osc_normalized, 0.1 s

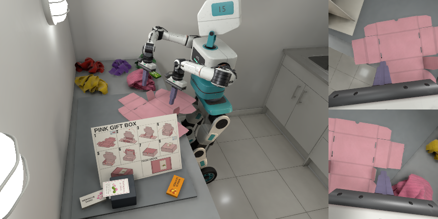R 501 -47 1012, 15 9 -99, 50 -87 0, 0. L 380 201 1018, 16 9 -98, 49 -87 0, 0. Base. Camera 807 1329 1932, -25 -74 -63, -96 28 6

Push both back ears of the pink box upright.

[-0.034, -0.002, -0.100, -0.003, 0.005, 0.006, 1.00, -0.094, 0.041, -0.031, -0.016, 0.027, -0.001, 1.00, 0.000, 0.000, 0.000]
